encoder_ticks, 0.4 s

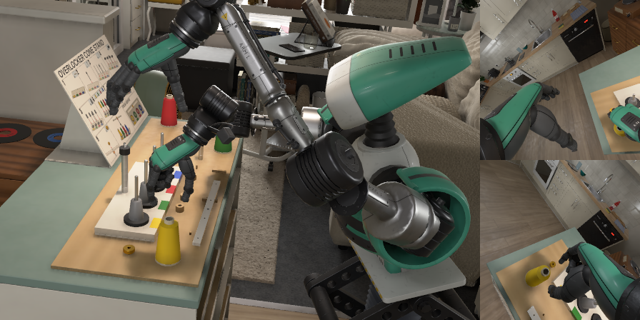R joints 101 21 -63 101 59 -99 58, 537 22 1009, -1 1 -100, 98 21 -1, 33, tips 15 14 124, 15 80 126, 6 44 74, -10 40 66, -21 39 60. L joints 136 22 -68 63 76 -105 38, 584 121 1251, 0 0 -100, -100 0 0, 96, tips 15 12 123, 21 -106 124, 4 -106 125, -13 -107 122, -28 -104 102. Torso joints 155. Base. Camera 602 1126 1627, -17 -89 -43, -99 15 8
3198,2286,1331,3202,2715,926,2711,33,15,14,124,15,80,126,6,44,74,-10,40,66,-21,39,60,3593,2301,1279,2761,2910,848,2475,96,15,12,123,21,-106,124,4,-106,125,-13,-107,122,-28,-104,102,155,0,0,2048

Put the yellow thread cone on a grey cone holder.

3182,2268,1315,3199,2695,952,2707,33,15,13,124,15,80,126,6,43,74,-10,40,65,-21,39,60,3593,2302,1279,2761,2911,847,2475,96,15,12,123,21,-106,124,4,-106,125,-13,-107,122,-28,-104,102,155,0,0,2048
